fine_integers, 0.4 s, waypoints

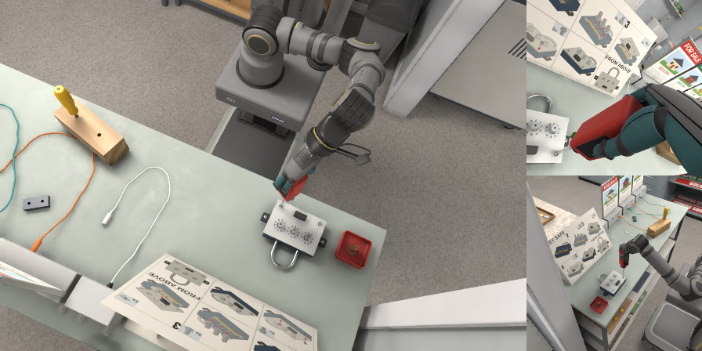R 446 227 224, 0 0 -100, 84 -54 0, 36, tips 9 16 107, 18 65 107, 3 65 108. Base. Camera 779 216 990, -39 -7 -92, -39 92 9
44610,22692,22360,27565,15057,65,3636,934,1600,10684,1811,6457,10738,320,6535,10750,0,0,0

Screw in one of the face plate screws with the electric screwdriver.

44518,22664,20867,27589,15037,79,2167,1082,4094,10181,1732,4941,10514,399,5364,10517,-1,-22,-1
